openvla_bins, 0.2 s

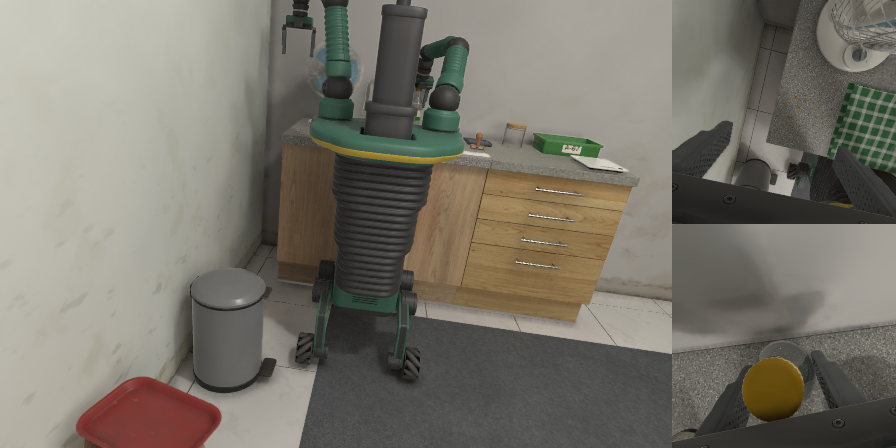R 407 -606 2246, -8 75 66, 100 10 2, 60. L -165 -742 1925, -10 92 37, 99 12 -5, 110. Base. Camera 1162, 10 -92 -37

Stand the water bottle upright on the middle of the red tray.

128 128 128 128 128 129 132 128 128 128 128 128 128 255 128 128 128
